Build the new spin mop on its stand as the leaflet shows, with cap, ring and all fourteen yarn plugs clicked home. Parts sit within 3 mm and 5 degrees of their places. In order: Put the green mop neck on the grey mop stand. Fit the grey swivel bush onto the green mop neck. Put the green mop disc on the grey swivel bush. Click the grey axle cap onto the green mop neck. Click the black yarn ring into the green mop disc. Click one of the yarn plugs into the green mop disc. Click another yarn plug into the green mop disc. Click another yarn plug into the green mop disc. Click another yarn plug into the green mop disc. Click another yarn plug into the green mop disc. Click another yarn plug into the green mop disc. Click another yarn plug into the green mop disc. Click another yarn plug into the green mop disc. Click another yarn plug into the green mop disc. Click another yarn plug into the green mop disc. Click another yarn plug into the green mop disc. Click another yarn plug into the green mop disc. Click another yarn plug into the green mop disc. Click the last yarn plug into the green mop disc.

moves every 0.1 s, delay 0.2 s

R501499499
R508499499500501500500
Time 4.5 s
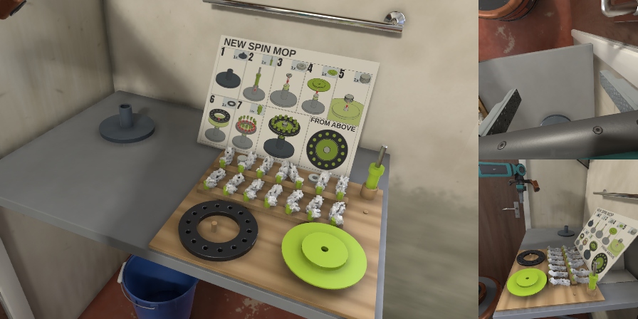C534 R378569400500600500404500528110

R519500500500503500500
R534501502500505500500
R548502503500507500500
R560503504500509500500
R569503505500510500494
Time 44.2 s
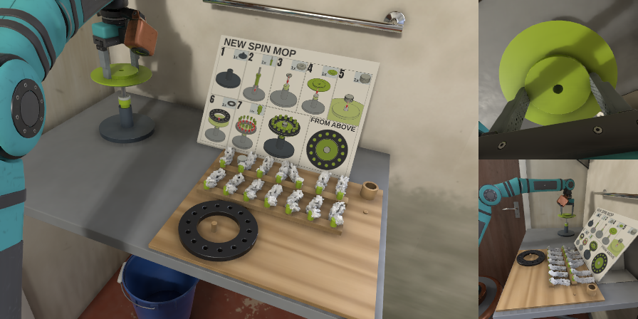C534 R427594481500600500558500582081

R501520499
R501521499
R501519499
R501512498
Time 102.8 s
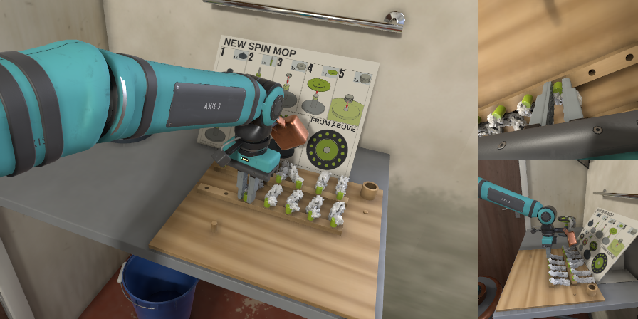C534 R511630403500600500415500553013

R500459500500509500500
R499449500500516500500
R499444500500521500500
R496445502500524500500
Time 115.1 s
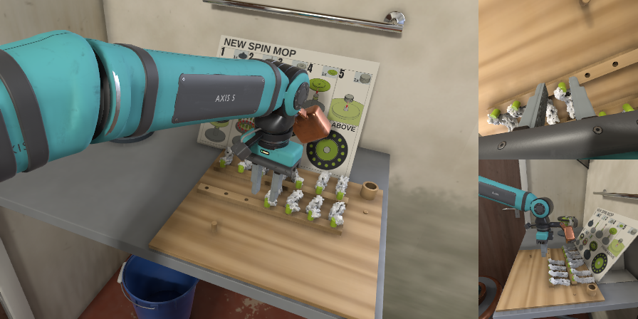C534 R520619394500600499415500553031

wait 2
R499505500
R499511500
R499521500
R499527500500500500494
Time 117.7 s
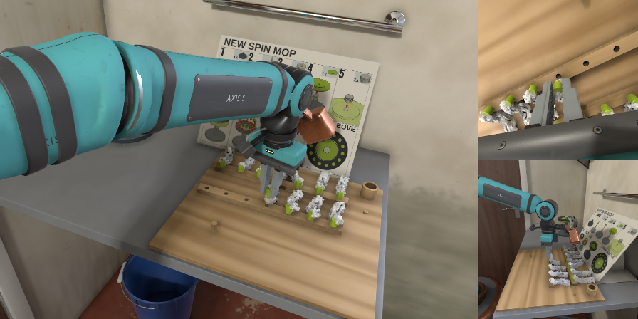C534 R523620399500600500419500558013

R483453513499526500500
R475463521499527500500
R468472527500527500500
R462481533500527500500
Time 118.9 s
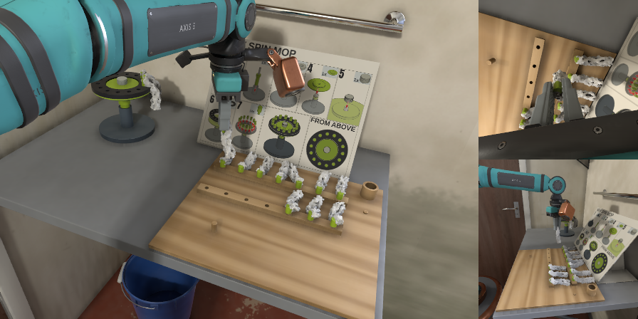C534 R495597425501600499489501599013

R450496543501526500500
R450496543500527500500
R450496544500527500500
R449496544500527501500
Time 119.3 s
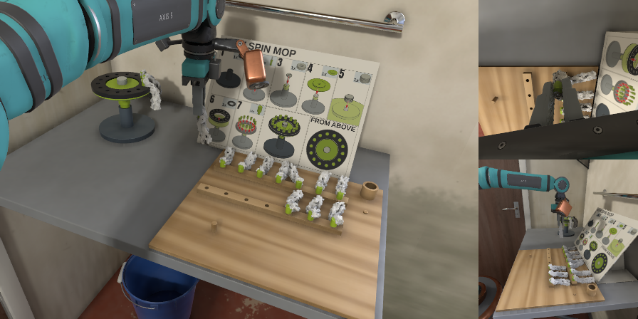C534 R480596438501600500516500599013

R448496545500526501500
R449496543500523501500
R451497540500519501500
R455498535500513501500
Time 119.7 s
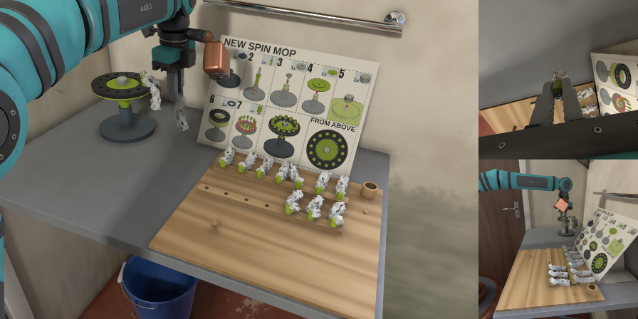C534 R465595452500600499543500590013

R458498531501509501500
R459498529501505500500
R461498527501503500500
R465499524
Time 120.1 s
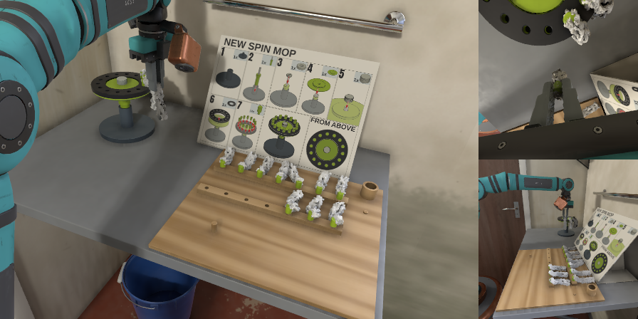C534 R452595463500600499556500583013

R471499519
R481499512
hold
hold
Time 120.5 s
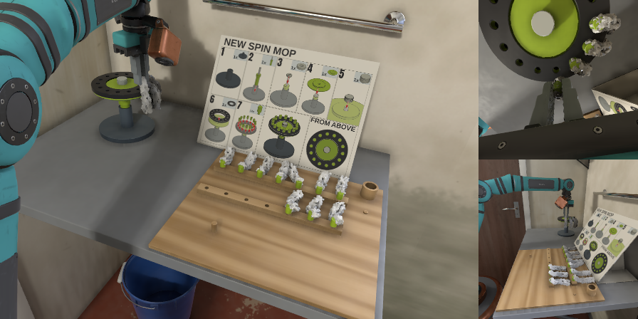C534 R441594471500600500558500582013

hold
hold
hold
hold
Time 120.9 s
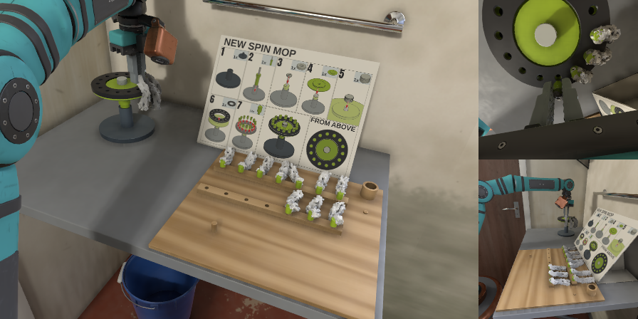C534 R440594472500600500558500582013

R501498499
R502498498
hold
hold
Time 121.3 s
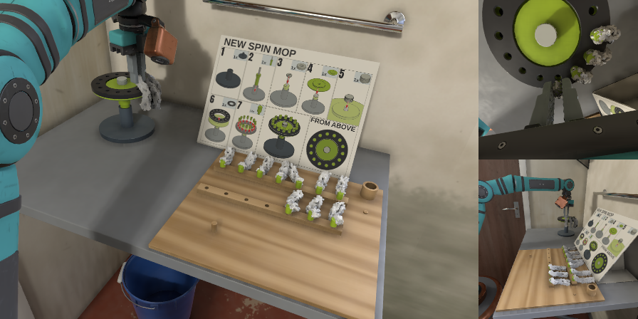C534 R440594472500600500558500582013

hold
hold
hold
hold
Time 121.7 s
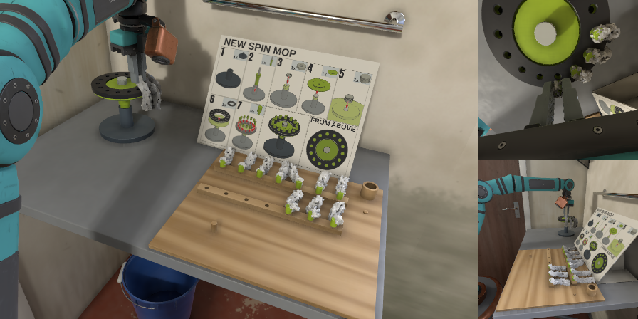C534 R440594472500600500558500582013

hold
hold
hold
hold
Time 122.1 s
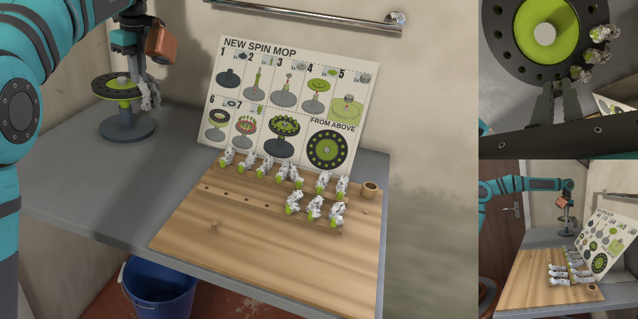C534 R440594472500600500558500582013

hold
hold
hold
hold
hold
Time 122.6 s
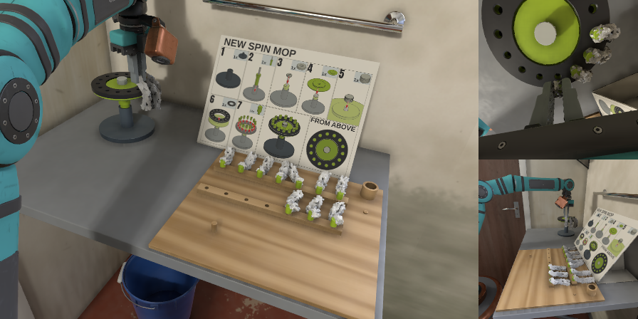C534 R440594472500600500558500582013

hold
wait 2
R500500500501500502500
R499501501502500503500
R498503501502500504500
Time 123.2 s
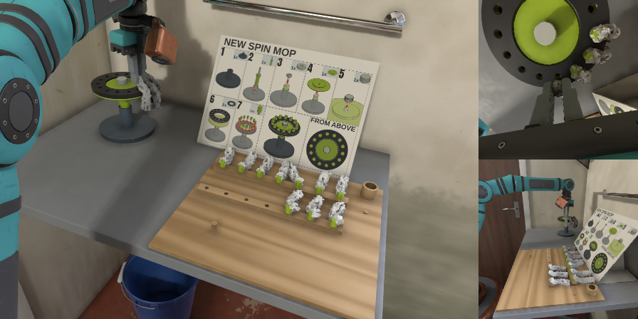C534 R440594472500600500558500582013

R498503501503500504500
R498504501
R499505500
R500506499
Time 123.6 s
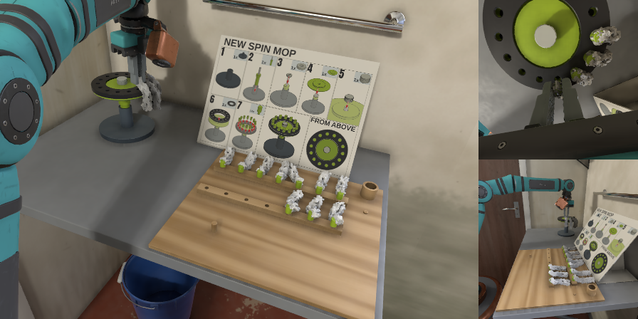C534 R439595472497600502558500582013

R500506499
hold
hold
hold
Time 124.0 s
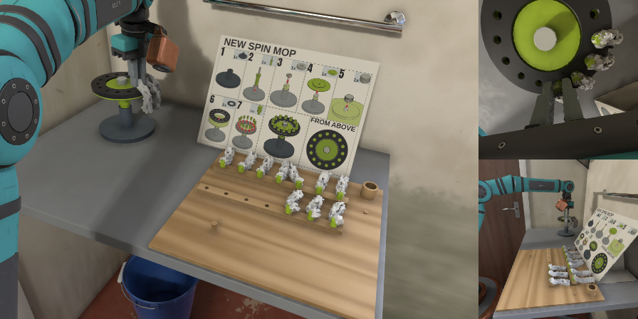C534 R439597473495600503558500582013

R501499499
hold
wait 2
R501503498501500502500
R502507497502500503500
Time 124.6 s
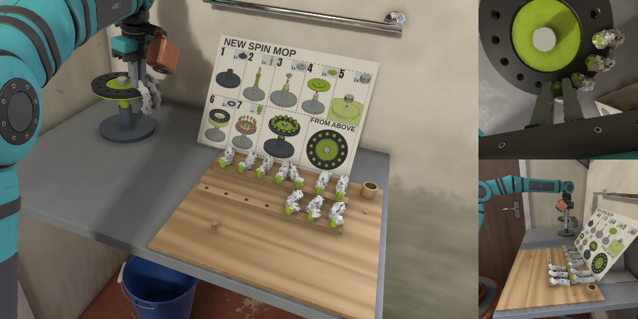C534 R439598473495600503558500582013

R503511497503500504500
R503513497503501504500
hold
R502511499501500502500
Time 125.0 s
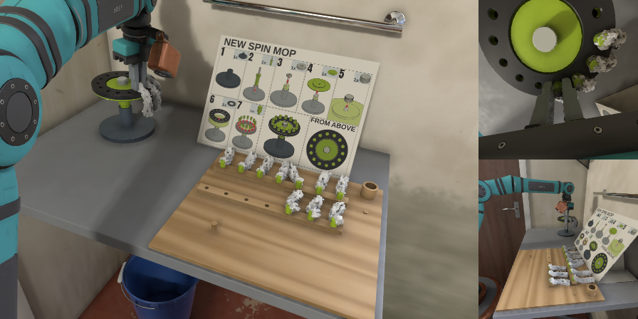C534 R439600472493600505557500582013

hold
hold
hold
hold
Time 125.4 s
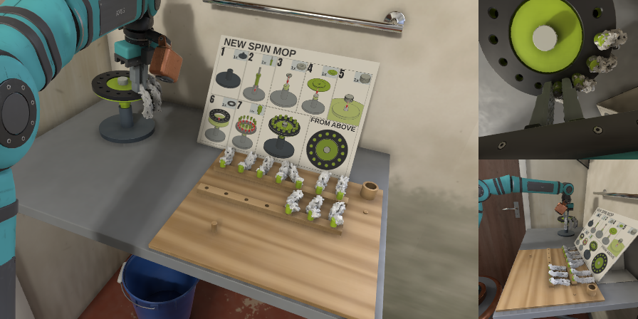C534 R440600472490599507558500582013

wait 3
R500503500498500498500
R499498502497498496500
R500496505497493495500
R502495507498487496500
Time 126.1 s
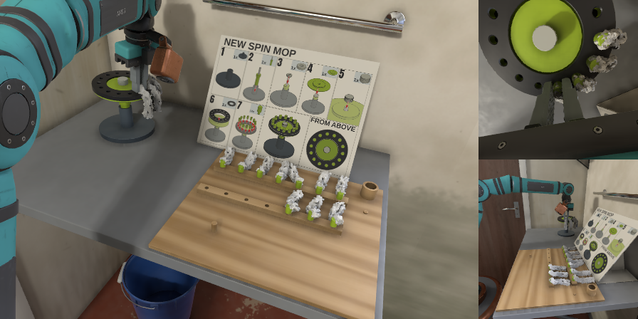C534 R440600472490599507558500582013

R503495509499481497500
R504496510499477498500
R504497511500476499500
R504497511500477500500
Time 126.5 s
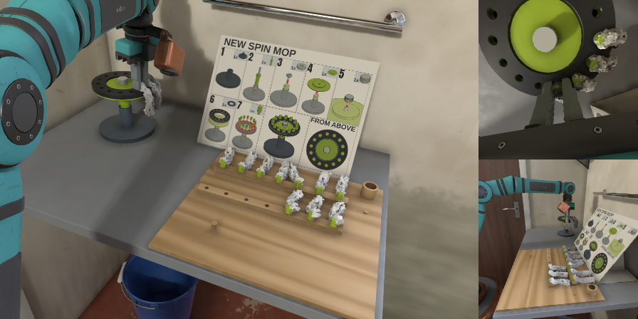C534 R440599474494600503549500587013

R504498509501480500500
R503497506501485500500
R502498504
R501498501500495500510
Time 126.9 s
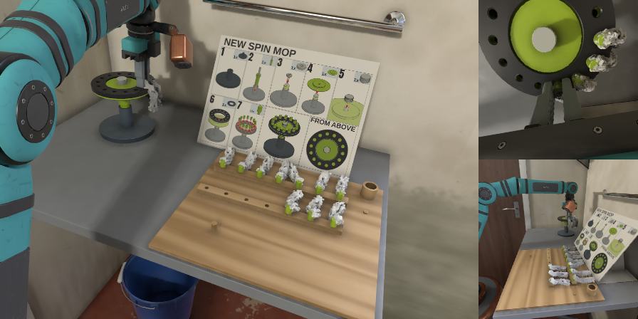C534 R441599477495600501526501596013

R501498500500498500504
hold
hold
R500497499
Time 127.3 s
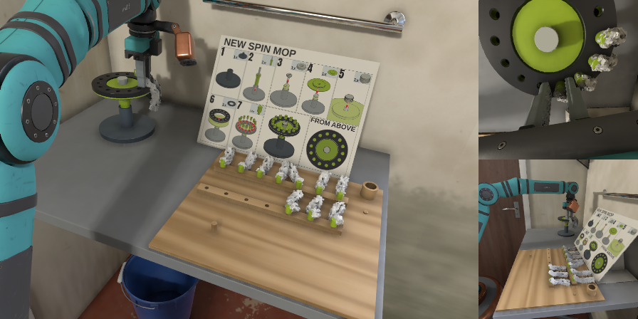C534 R442599479495600501518500598017

R500490499
R502481497500499500500
R515475489500495499500
R530474478500490497500
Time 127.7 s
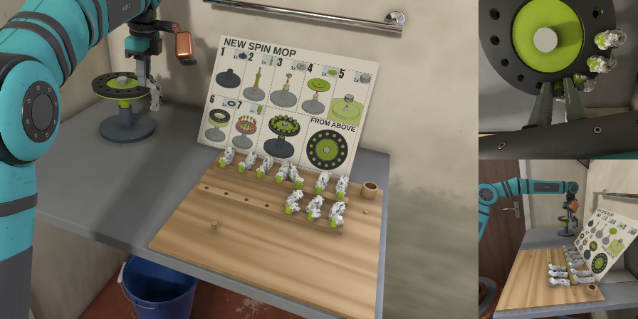C534 R442599479495600501518500598017

R546481466500485496500
R555491457500482496500
R559501450500480497500
R560507446500479498500
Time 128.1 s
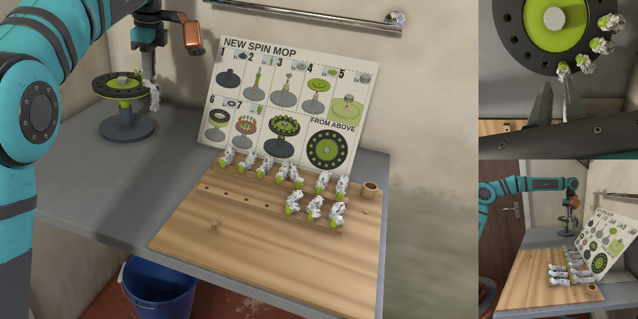C534 R448592474497600500510500599017

R559510443500478498500
R557512441500478499500
R556513441500478499500
R555513441500478499504
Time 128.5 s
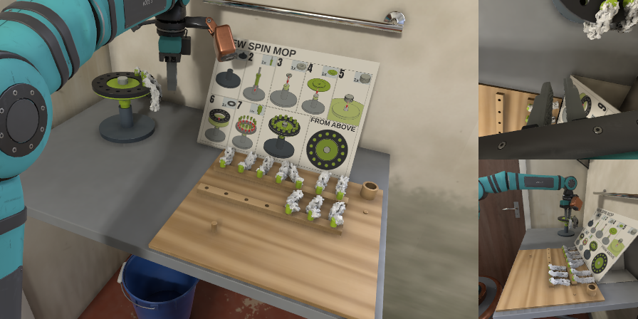C534 R466593459499600500489500599017

R555513441500479499500
R555513441500479499500
R555514441500479499500
R555513441500478500500
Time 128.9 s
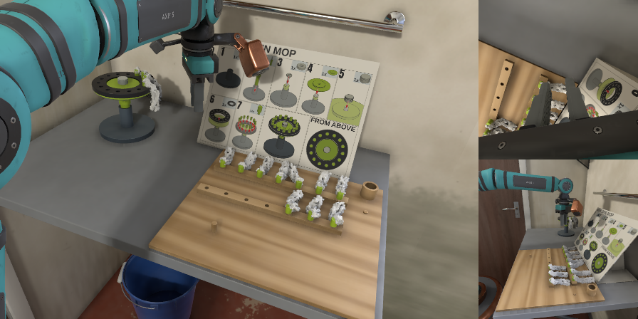C534 R482597441499600500466500594021

R555513442500478500500
R555513442500478500504
R555514442500478499500
R555513442500478499500
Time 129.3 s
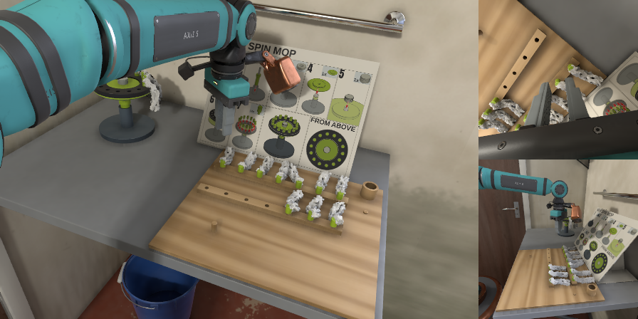C534 R499602424499600500446499584021

R555514442500479499500
R554514442500479499509
R550521447500481499500
R543528454500483499500
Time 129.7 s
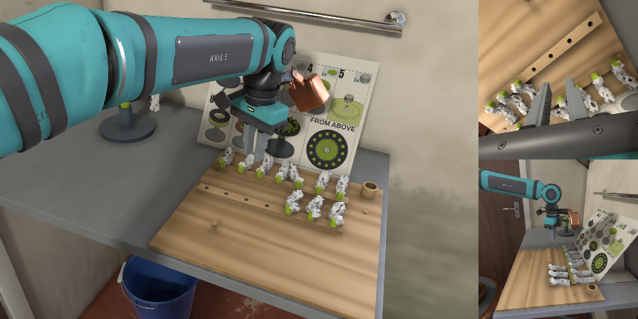C534 R515606407499600500428499570021

R530531467500488499500
R517529480
R507520490
hold
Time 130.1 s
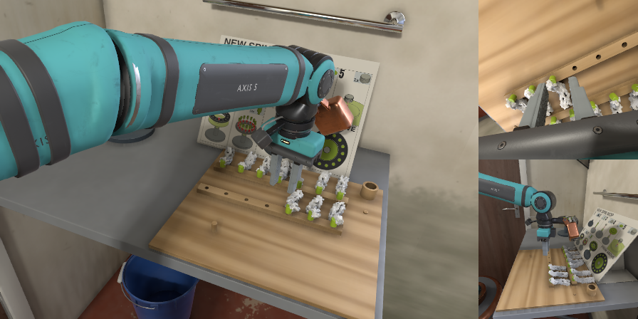C534 R529614392499600500417499555030

hold
hold
R499499500
hold
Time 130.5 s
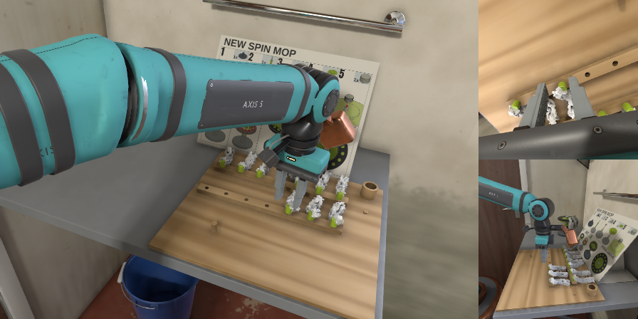C534 R531619390500600500415500553030

hold
hold
R498499500
R497499500
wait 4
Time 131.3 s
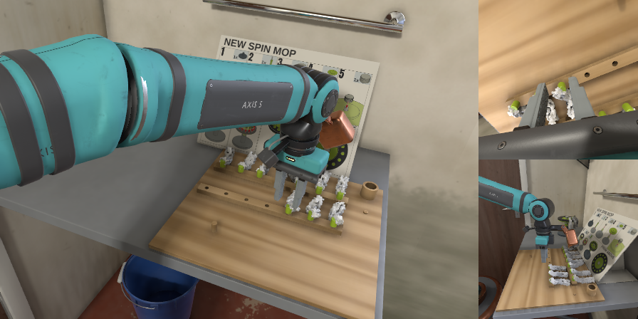C534 R531619390500600500415500553030

R499504500
R499511500
R499521500
R499527500500500500495
R502525504
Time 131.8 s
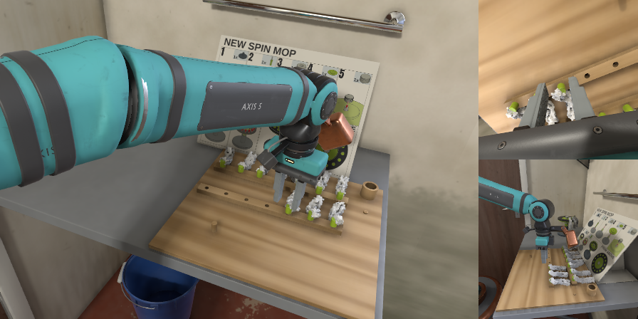C534 R531621390500600500415500553030

R505520509500500500496
R507511513
R507505514
R505501510
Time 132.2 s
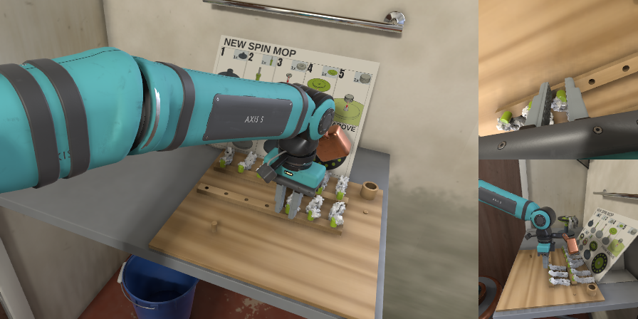C534 R532629392500600500415500553020

hold
hold
hold
R499498500500500500480
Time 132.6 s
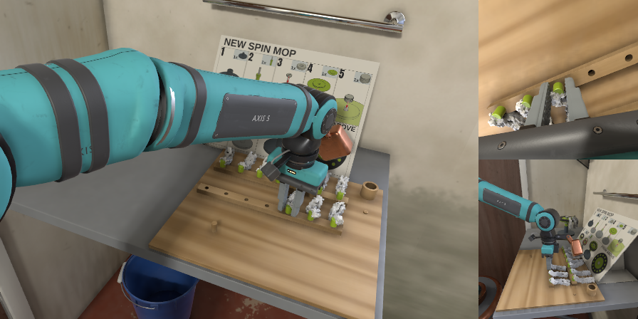C534 R534630395500600500415500553020

hold
hold
hold
R499497499
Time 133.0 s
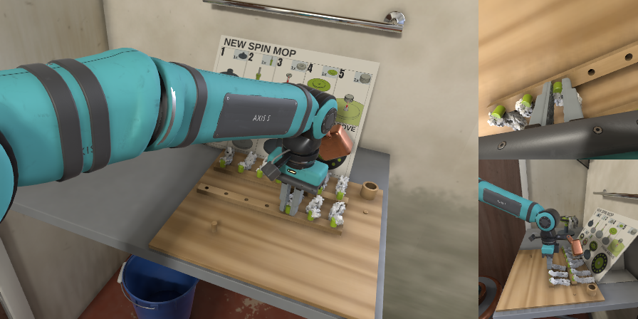C534 R534630395500600500415500553013

R499490499
R499479499500501500500
R499462500500506500500
R499448500500512500500
R497439501500519500500
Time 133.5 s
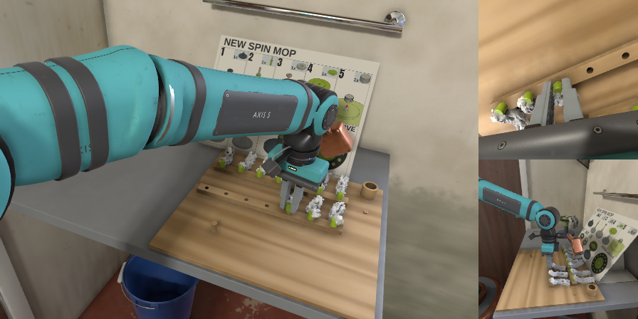C534 R534627395500600500415500553013

R494437503500523500500
R487443510499525500500
R478452517499526500500
R468464525499527500500
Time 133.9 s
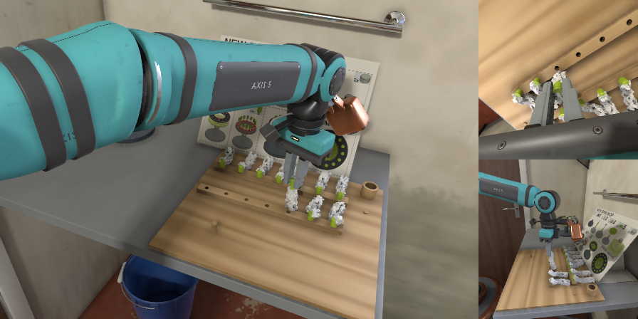C534 R533610395500600500427499568013

R459475532500527500500
R452483537500527500500
R447490541500527500500
R444493544500527500500
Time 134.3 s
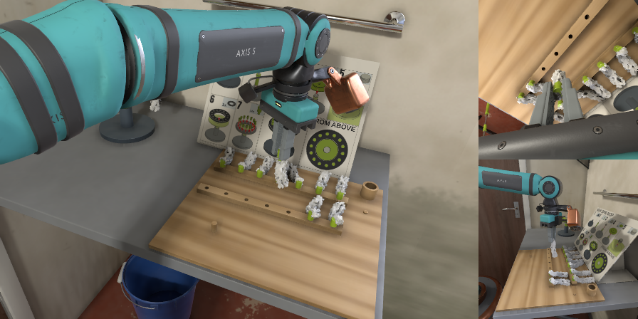C534 R524599403500600500449500586013

R443495545500527500500
R443496546500527500500
R443496546501527500500
R443496546501527501500
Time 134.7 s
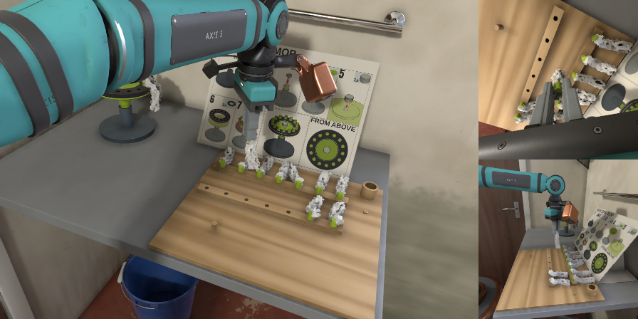C534 R508597416500600499475501597013

R442496545501527501500
R442495545500527501500
R442496546500527501500
R443496546500527500500
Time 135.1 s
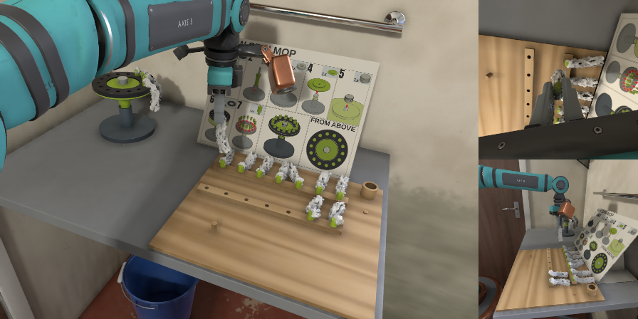C534 R492596431500600500503500600013

R443496546500527500500
R442496546500527500500
R442496546500526501500
R444497543501522501500
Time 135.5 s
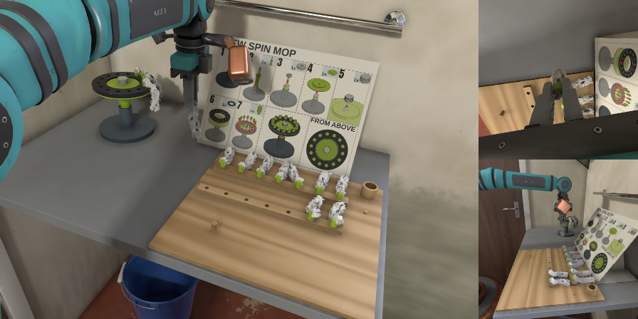C534 R475595445501600499531500595013

R448497540501518501500
R452498535501513501500
R456497531500509501500
R458498529
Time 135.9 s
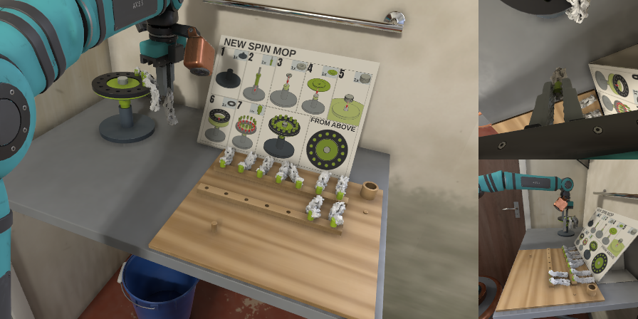C534 R458595458500600500552500585013

R460498527500503500500
R465499524
R471499519
R481499512
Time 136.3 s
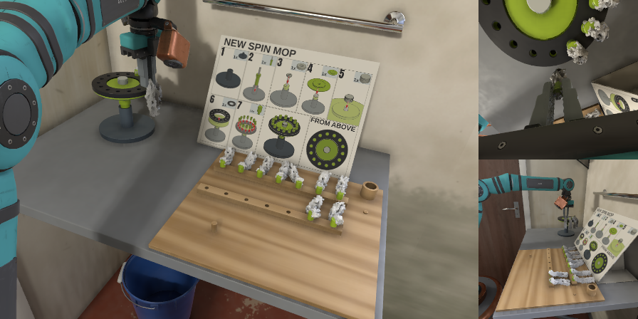C534 R446594468500600499558500582013

hold
hold
hold
hold
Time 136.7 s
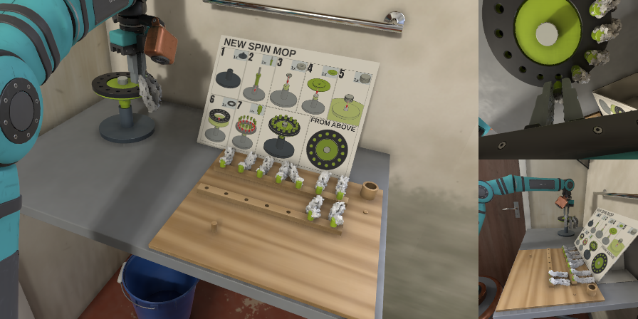C534 R440594472500600499558500582013

hold
hold
R501498498
R502498498
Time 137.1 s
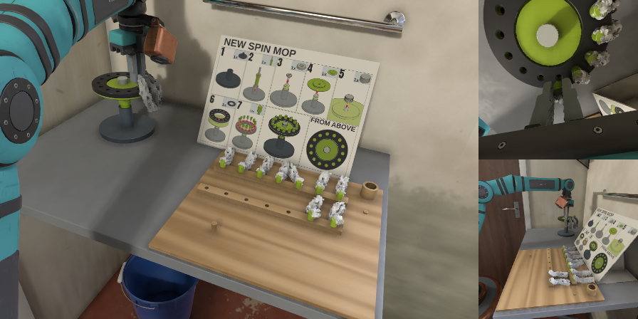C534 R440594472500600500558500582013

hold
hold
hold
hold
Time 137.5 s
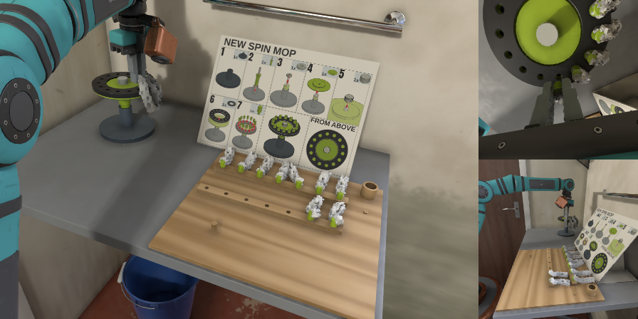C534 R440594472500600500558500582013

hold
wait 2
R499502501502500502500
R498504503503500504500
R498507503503500504500
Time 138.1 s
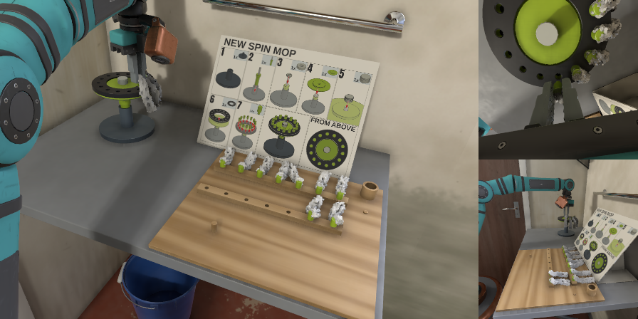C534 R440594472500600500558500582013

R499507501
R500509500
R500509499501500501500
R502510498502500502500
